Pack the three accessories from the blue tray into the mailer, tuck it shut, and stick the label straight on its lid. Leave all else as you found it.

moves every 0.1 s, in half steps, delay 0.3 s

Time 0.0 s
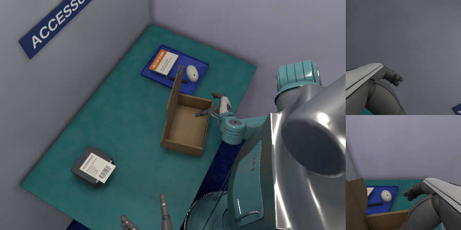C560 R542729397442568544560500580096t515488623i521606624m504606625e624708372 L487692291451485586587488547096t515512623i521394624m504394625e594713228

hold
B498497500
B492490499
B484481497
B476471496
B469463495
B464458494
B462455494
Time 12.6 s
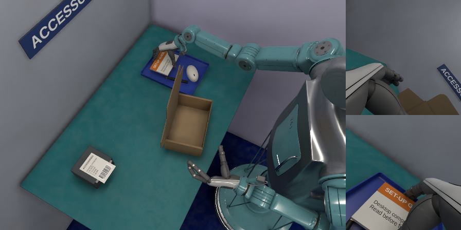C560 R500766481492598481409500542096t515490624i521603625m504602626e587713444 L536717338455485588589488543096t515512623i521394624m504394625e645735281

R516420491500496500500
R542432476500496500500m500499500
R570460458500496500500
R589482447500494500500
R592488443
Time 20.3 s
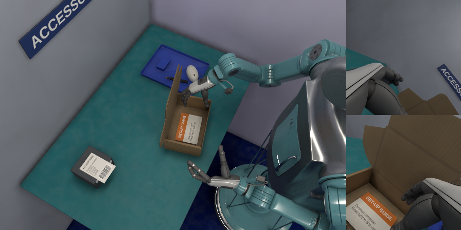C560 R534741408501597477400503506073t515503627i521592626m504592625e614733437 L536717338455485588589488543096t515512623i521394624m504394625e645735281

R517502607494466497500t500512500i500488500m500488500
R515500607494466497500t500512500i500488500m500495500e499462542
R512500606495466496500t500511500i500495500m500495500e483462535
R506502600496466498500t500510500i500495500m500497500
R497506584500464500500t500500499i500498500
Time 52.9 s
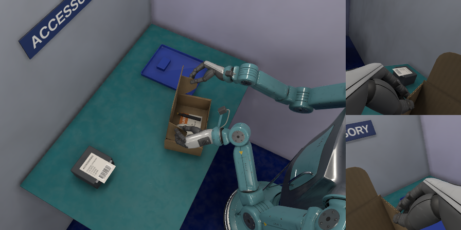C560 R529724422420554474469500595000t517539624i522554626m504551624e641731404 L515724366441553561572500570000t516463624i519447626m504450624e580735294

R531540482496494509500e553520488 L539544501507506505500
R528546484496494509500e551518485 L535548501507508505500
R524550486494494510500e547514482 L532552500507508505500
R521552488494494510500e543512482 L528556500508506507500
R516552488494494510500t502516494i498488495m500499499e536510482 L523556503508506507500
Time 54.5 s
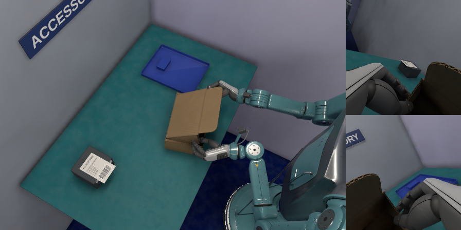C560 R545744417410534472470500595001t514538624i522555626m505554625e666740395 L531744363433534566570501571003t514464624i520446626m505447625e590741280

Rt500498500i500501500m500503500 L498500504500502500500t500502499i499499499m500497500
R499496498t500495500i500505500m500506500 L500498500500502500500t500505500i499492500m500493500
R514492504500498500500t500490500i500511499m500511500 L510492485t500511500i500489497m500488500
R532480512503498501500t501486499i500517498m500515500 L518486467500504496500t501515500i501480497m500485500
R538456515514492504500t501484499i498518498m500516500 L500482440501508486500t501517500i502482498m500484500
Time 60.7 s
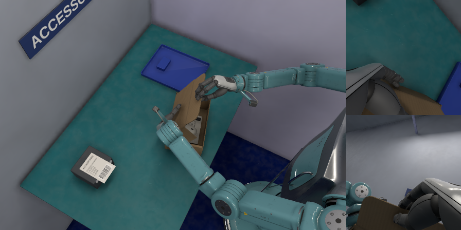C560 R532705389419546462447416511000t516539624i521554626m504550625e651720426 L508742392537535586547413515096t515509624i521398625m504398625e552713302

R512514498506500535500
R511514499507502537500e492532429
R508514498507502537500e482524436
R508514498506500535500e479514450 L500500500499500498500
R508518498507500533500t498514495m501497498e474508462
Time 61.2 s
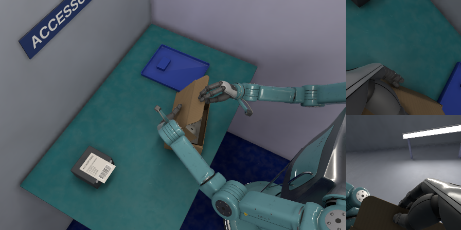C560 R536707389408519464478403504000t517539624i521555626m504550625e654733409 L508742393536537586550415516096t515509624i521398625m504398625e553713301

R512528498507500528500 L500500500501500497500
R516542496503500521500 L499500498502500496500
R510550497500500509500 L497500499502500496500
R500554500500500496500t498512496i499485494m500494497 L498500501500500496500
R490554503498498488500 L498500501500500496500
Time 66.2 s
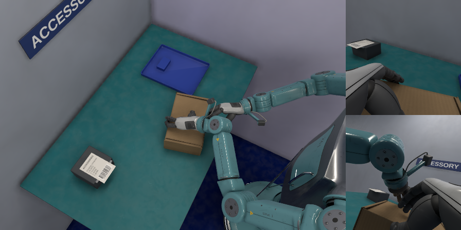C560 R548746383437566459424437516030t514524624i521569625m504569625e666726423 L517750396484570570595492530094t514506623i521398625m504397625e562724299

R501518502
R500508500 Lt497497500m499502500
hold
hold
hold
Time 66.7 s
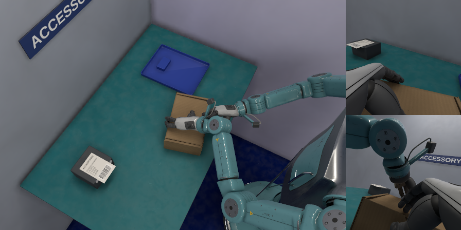C560 R546752384438566459423438517030t514524624i521569625m504570625e663727421 L517750395484570570595492530094t515506624i521398625m505398625e562724298

R498502501t501504500i500496500m499500500 L495488503498498501500t499490502i500505500m500501500
R499500503 L487466501t500485501i500511500
R501498502t500504500i500495500 L472444488495500507500t501486501i500511500
R501496502t500504500i500496500 L461440467491504512500t501491500i500510500m500499500
R503494501 L453458451486508520500t500497500i500511500e461484456
R503492501m501498500 L454482439483510526500t500496500i500510500e465490442
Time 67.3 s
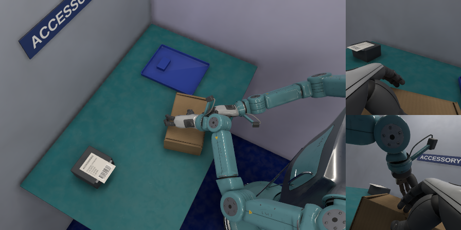C560 R546752384438567459423438517026t515527624i521566625m504570625e663727421 L515747396484570569595492530082t514498625i521404626m504398625e561723299

R501492502 L453496434483510530500i500504500e472494435
R502490503t500501500m500495500 L453498434483510530500i500503500e479494434
R504490502m500495500 L453498434482510529500e480490436
R504490502m500495500 L456500435482510529500t500502499i500501499m500501500e481488435
R503490501t500503499i500497499m500500499 L455500433483510530500t500496499i500504499m500504500e486488434
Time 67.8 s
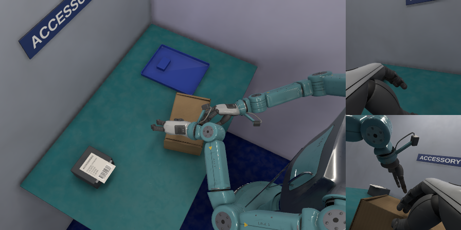C560 R546750385438567459423438517020t515530624i521562625m504568625e663726422 L502739381473575560596517522064t515488625i521419626m504397625e553720288

R503490501t501509497i500494498m500499499 L453500434483510530500t500501500i501500500m500502500e488486435
R504490502t500501500i500499500m500499500 L453500434484510528500t500499500i500499500m500507500e489484437
R502490503t500504499i500498500m500497500 L453500434484510528500m500511500e490482439
R502490503t500508498i500495499m500496499 L455500433482510529500t500499500i500499500m500512500e494482441
R501490502t500496502i500503501m500500501 L455498433482510529500m500512500e499480445
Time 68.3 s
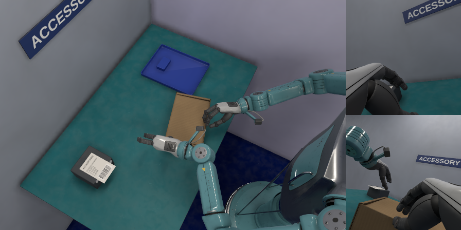C560 R547747385438567459423438517010t516536623i521558624m504564624e664725424 L489738363457574551589546508061t515487624i521422625m504400625e548716270

R503492501t499493502m500501501 L455500433482510529500i500501500m500499500e501480449
R503494501 L453500434483508530500t500492500i500505500m500499500e503482452
R501496502 L453502434483508530500t500499500i500500501m500503500e503484457
R501496502t500499500 L454500436484510528500t500501500i500499500m500505500
R501496502 L457502437485510527500m500505500
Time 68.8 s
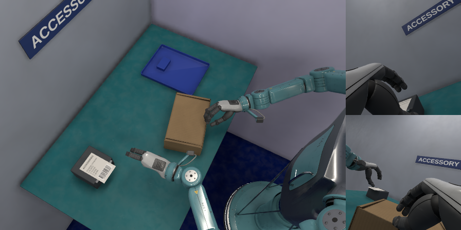C560 R548745386438567459423438517011t515534624i521560625m504562625e664723426 L478738346444570544575565493054t515486624i521421625m504414625e547711254

L460500442484508525500i500499500m500505500
R501498502 L472500459489506518500
L483500475494504510500
hold
L496500498499500503500
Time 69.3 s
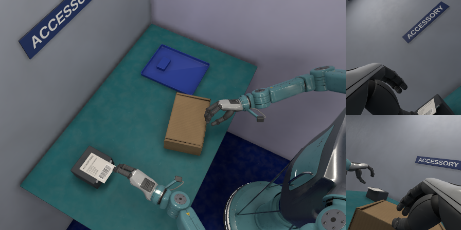C560 R548744386438567459423438517015t515532624i521562626m504562625e664723426 L465737328430559539553581475050t515485624i521421625m504419625e549708245

hold
L500500500
L500502500t500498500i500503500m500503500
L495516503t500495500i500505500m500505500
L486534508i500506500m500505500
L477554513t500496500i500506500m500505500e497522543
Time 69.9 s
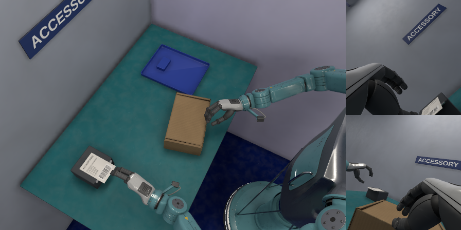C560 R548744386438567459423438517015t515532624i521562626m504562625e665723427 L463737326428557539550582472050t515485624i521421626m504420625e549708243

L472566516t500496500i500506500m500505500e494524559
L467558519t500496500i500506500m500505500
L463540521t500496500i500506500m500505500
L465518520t500496500i500506500m500505500
L470506517t500495500i500506500m500505500
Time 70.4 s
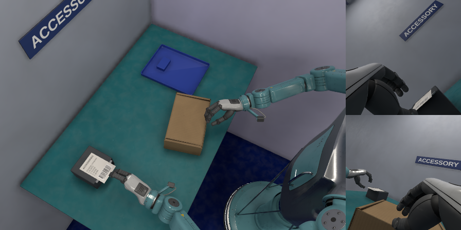C560 R548744386438567459423439517015t515532624i521562626m504562625e664723426 L459748328428557539550582473036t515480624i521429626m504428625e548712252

L473502513t500495500i500506500m500505500
L479502512t500495500i500506500m500505500
L488502507t500495500i500507500m500505500
Lt500495500i500507500m500505500
Lt500495500i500507500m500505500
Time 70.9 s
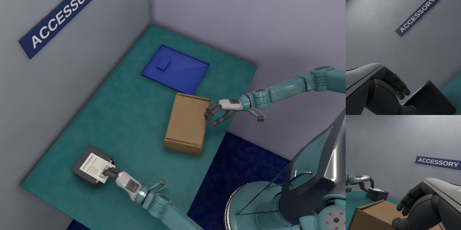C560 R548744386438567459423438517015t515532624i521562626m504562625e664723426 L451753333428557539550582473021t515473625i521438626m504436625e546713267

Lt500495500i500501499m500505500
Lt500495500m500505500
Lt500495500m500506500
Lt500495500m500501500
R495498503498502497500 Lt500493499
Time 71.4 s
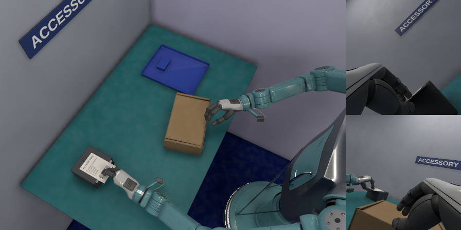C560 R548744386438567459423438517015t515532624i521562626m504562625e664723426 L449753334428557539550582473008t515466625i521445627m504443626e545712269

R489498509496504493500 Lt500494498i500503499m500504498
R483496514496506489500 Lt500492497i499505499m500506498
R479494519493506483500e468466529 L498500501i499505498
R474492524491508480500e461456533 L496486500
R470492528489510476500 L496468500t501493498
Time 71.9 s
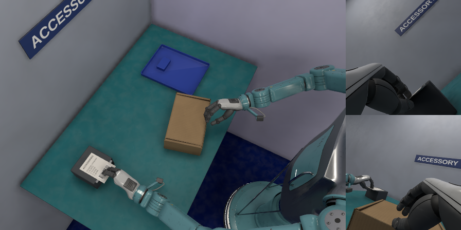C560 R548744387439568459422440519015t515532624i521562626m504562625e663722427 L449753334428557539550582473003t515462625i521444625m504443627e545712269

R470490528489510476500 L494446501500498500500t501493498i500504499m500504498
R470490528489510476500 L497432502t501493498i500505499m500504498
R469490527489510476500 L499420503501496502500t501492497i500506498
R469492527489510476500 L503416505502494503500m500504498
R469492527489510476500 L523426519503494505500e495484475
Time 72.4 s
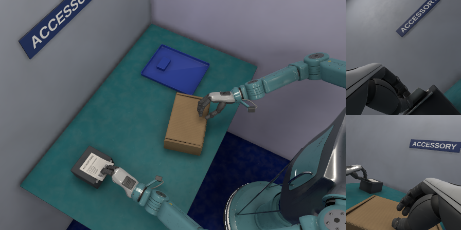C560 R541742393449574457414458529015t515532624i521562626m504562625e653711435 L448747334428557539550582473000t515459624i521447625m504447626e544711265

R470492528489510476500 L548442535501492506500t500492497e497490483
R470492528490510478500 L572470549500492504500
R470492528490510478500 L585492557500494504500
R470490528489510476500 L590502561503494505500
R470490528489510476500 L590502561503492505500e518532531
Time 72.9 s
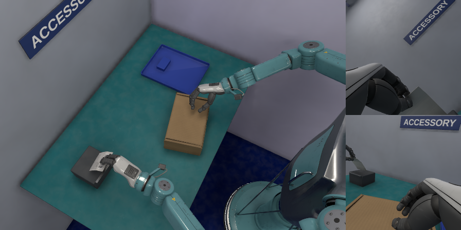C560 R533740400461579453411481541015t515532624i521562626m504562625e642699438 L453727338424554536549584477000t515459624i521448625m504448625e544708258

R470492528489510476500 L590504561502492503500e517530538
R467492528489510476500 L590502561500494504500
R469492527490510478500 L589502560500494504500
R471492526491508480500 L589504560502494503500
R478494522492508482500 L590502561502492503500e531530563
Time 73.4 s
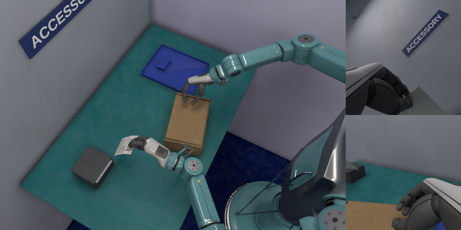C560 R526738408474581448413504550015t515532624i521562626m504562625e631690436 L476726354420551531547586481000t515459624i521448625m504448625e548715264

R484496516495506487500 L590502561502492503500e533526566
R490498510498504492500 L590502561501494506500e537524569
R492498507498502497500 L590504561501494506500e542522570
R497498502499502498500 L589502560502494503500e549516574
L589502560502494503500e551512574
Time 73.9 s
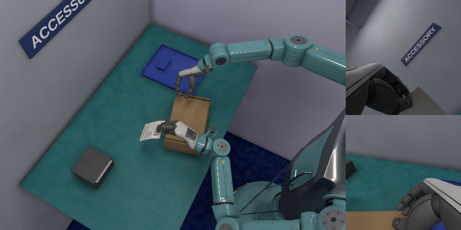C560 R520736414484580442420524554015t515532624i521562626m504562625e620686429 L500727370416548527545588485000t515459624i521448625m504448625e556724280

L586502559502492503500e551506574
L579502554500494504500e549500571
L558500541499496503500e531492551
L537500525e511488535
L518500511e499490519
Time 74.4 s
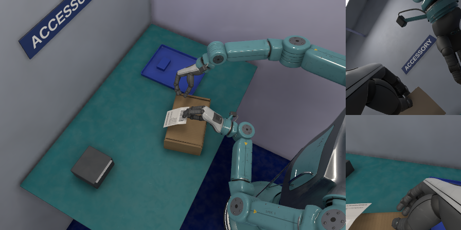C560 R519736414485580442421526555015t515532624i521562626m504562625e618685428 L524728386413544522542590490000t515459624i521448625m504448625e569728299

L505502504502500499500e499496507
hold
L500500500500500500500
L500502500
L496516500498504501500e489496497
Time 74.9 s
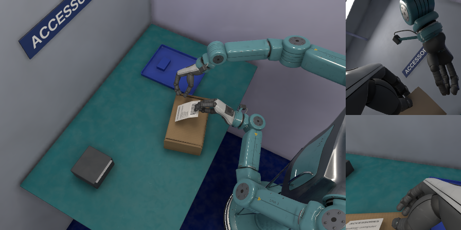C560 R519736414485580442421526555015t515532624i521562626m504562625e618685428 L533728392412542520541591490000t515459624i521448625m504448625e573726307

R499502498 L494528501496508500500e480492493
R496504481 L496530500e484494496
R493508460 L500528500e492496502
R488512435500498500500e484498484 L507528501e499496505
R488516417 L512528498e505500504
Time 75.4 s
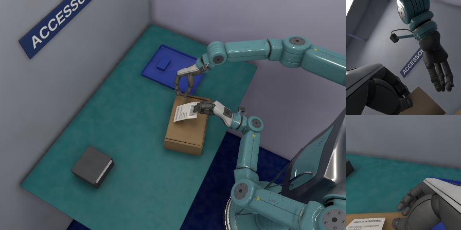C560 R519736414485580442421526555015t515532624i521562626m504562625e618685428 L533731392412542522541591488000t515459624i521448625m504448625e571725307

R495524422 L514530497500500500500t499492498i499506498m501503499
R503534441 L514532497
R505536468 L512528498
R504534486 L511522499
R501530497 L506514499
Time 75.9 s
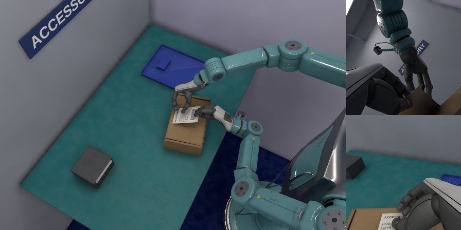C560 R517741396486580442420526555015t515532624i521562626m504562625e615686424 L535739392412542522540591488000t515459624i521448625m504448626e571725308

R500524500
R502518499 Lt500492497i500507497
Rm500504502
Rm499506503
Rm499507504
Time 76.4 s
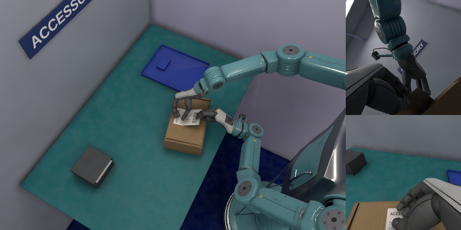C560 R517747394485580442420525555013t515532624i521562626m505558623e615690422 L537743391412542523540591488000t515459624i520447625m505447626e574727308

Rm499508504 Lt500494498i500505498m500502499
Lt500498499i500502499m500501499
Rm499509505 Lt500501500i500499500m500499500
Rm499510505 Lt500501500i500498500m500498500
Rm499511505 Lt500502500i500498500m500497500
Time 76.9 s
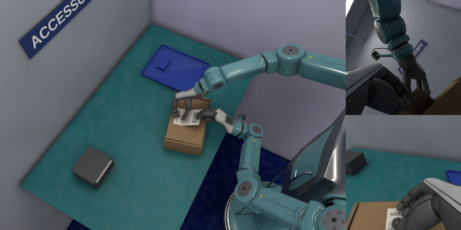C560 R517747394484580442420524555014t515531624i521562626m505558623e615690422 L537743391412542523540591488000t515459624i521448625m504448626e574727308

Rm498511505 L498500501t500502500i500497500m500497500
Rm498512505 Lt500506500i500494500m500493500
Rm498513505 Lt500508500
Rm499513505 Lt500507500i500496501
Rm499514505 Lt500505500i500497501
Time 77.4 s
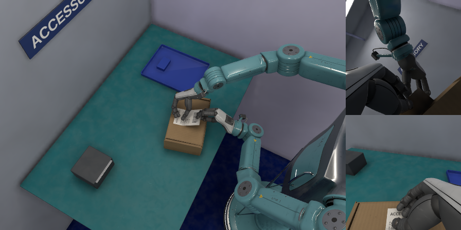C560 R517747394484580442420524555014t515531624i521562626m504559624e615690422 L537743391412542523540591488003t515462624i521445625m504444625e574727308

Rm499515505 Lt500503500
hold
Rm499516506
Rm499516506 L503500501t500499500
Rm499517506 L506500499
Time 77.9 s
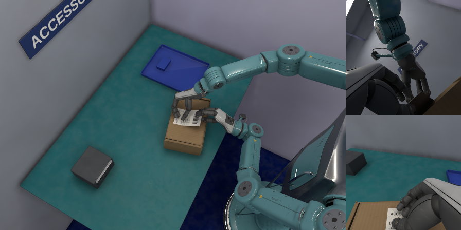C560 R517747393484580442420524555014t515531624i521562626m504559624e615690422 L537743391412542523540591488017t515471624i521439626m504439626e574727308

L511502499t500497500
Rm499518506 L515500498
Rm499519506 L517498497t500496499
L520498498
Rm498520506 L526498497t499495499
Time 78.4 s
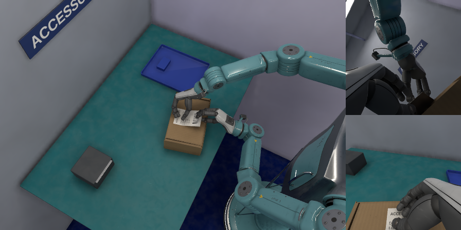C560 R517747394485580442420524555014t515531624i521562626m504559624e615690422 L537743391412542522540591488018t516472625i521439626m504439626e574727308

Rm498521506 L534496495
R503518501m498522506 L545494486t499495499
R504516502 L550490471t499496498
R507502501 L536484443t500499500
R513486499 L518478418t500501500e494532416
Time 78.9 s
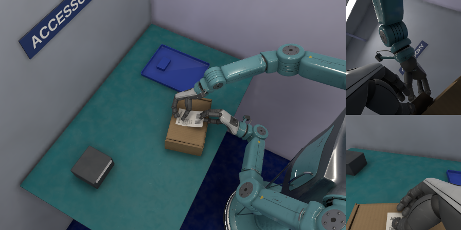C560 R517746393484580442420524555015t515531624i521562626m504561625e615690422 L542743390412542523540591488015t515468625i521439626m504439626e576728307

R538486494 L506476409t500502501e500532403
R562494488m499508502 L504476415
R552514491m500498500 L504482438
R525532495m500491499 L501490461e499506462
R508536498m500489499 L498496480t501500500e506506478
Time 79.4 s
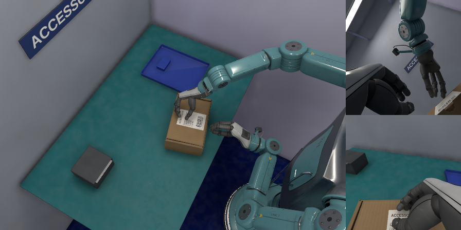C560 R522744392485580442420525555025t515531624i521562626m503582630e618689426 L550738371413543523541590487013t514467624i521439626m504439626e576734291

Rm499488499
R514514492m498488499
R522496490m498486498
R546492488m498487497e523488524
R563492485m499490497
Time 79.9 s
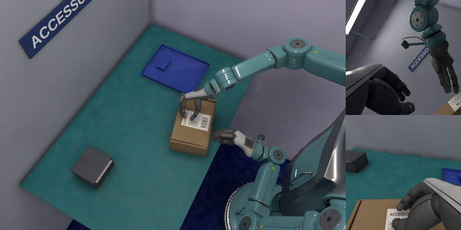C560 R526745392483580443420522555023t515531624i521562626m506578629e623690430 L550736364412542523540591487014t515468625i521439626m504439626e575736282

R551514489m500492497
R523532496m501495497
R504532500m501501499
Rm500504501
R501490497m500507503
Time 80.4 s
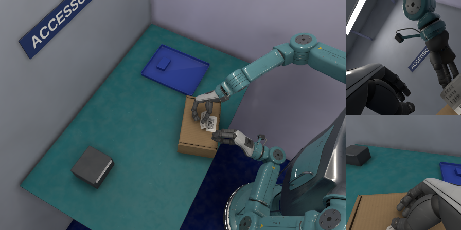C560 R538746389485580442420525555014t516531624i521562626m503559625e629690435 L550736364412542523540591487014t515467625i521439626m504439626e575736282

R501468497m500508504
R497468499m500505502
Rm500501500
Rm500499499
hold
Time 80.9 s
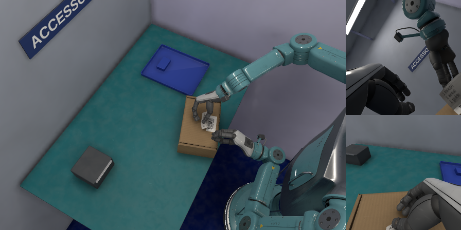C560 R537743389485580442420525555016t515531624i521562626m504563626e630690436 L550736364412542523540591487014t515467625i521439626m504439626e575736282

R498500501m500499500
R492498502 L499502507502500496500
R485498502 L498504517502498492500
R481498504 L499508531504496486500
R480498505 L498510540505494481500
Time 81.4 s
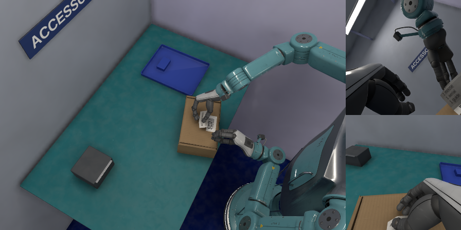C560 R537743389486580442420526555016t515531624i521562626m504563625e630689436 L550736364412542523540591487014t515467625i521439626m504439626e575736282

R480498505 L497512548506494478500
R480500502 L496512550507492475500
R483502503 L496512550507492475500
R483506503 L496512550508494477500e511484556
R486508503 L497510543507494480500e494478550
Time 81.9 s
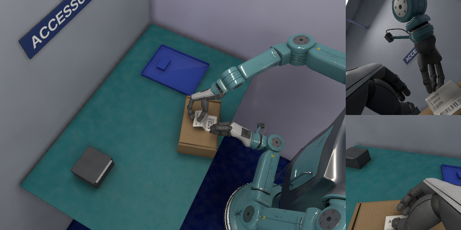C560 R532742390486580442420526555016t515531624i521562626m504563625e626689434 L550739374419555521555584494014t515467625i521439626m504439626e580736291

R489512501 L496508534504496484500e489478541
R491514500 L498506522503498489500e491482528
R493514499 L499502514503498494500e491488517
hold
L500502500499500498500
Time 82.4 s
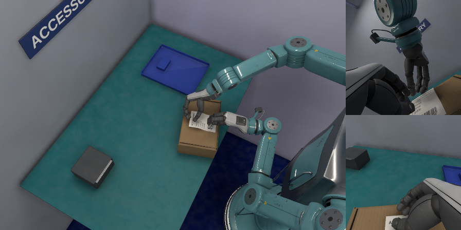C560 R528744391486580442420526555016t515531624i521562626m504563625e623689431 L549742385429567520569573502014t515467625i521439626m504439626e582732304

L500500500
hold
L501498497
R501498502500498500500 L501484481e481498488
R500494500500496500500 L499470462499500503500e473502472
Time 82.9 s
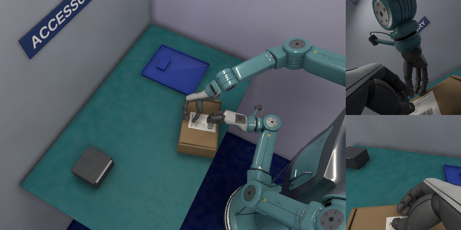C560 R528746390486580442420526555016t515531624i521562626m504563625e623690430 L549742386430569520571571503014t515467625i521439626m504439626e581730307

R502490499500494500500 L488464435498502508500e480518440
R506488499500494500500 L477466412496504514500e488528410
R512488498500494500500 L472470398496504516500e492528392
R518490495 L471472397495506519500e495522386
R519494494 L470474399495506519500e493512387
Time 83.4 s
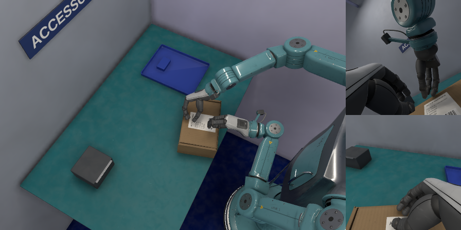C560 R528744391488580441419526552016t515531624i521562626m504563625e623690430 L548736376428566520568573501014t515467625i521439626m504439626e577732300

R516496496e509492511 L472476406494504517500e483496397
R511498496 L478482430496502514500e480488424
R508500498 L486488455499502510500e484488452
L494494481
L499500494
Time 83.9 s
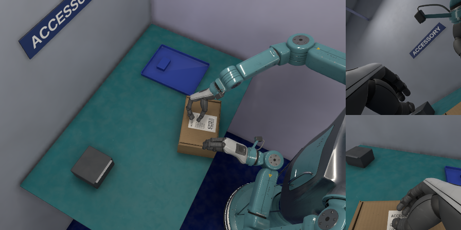C560 R532742389489580441418525551016t515531624i521562626m504563625e625688433 L541729352420557521557582494014t515467625i521439626m504439626e574736271

R500500500
hold
R500502500
R500510500
R501520497
R501524497
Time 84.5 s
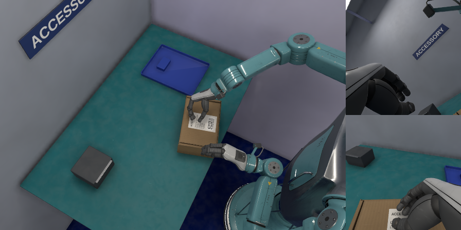C560 R533742389489580441418526550016t515531624i521562626m504563625e626688434 L539727346418553522553584493014t515467625i521439626m504439626e572734264

R500524500
R500518500
R502514499
R506498499
R512480498m499503502
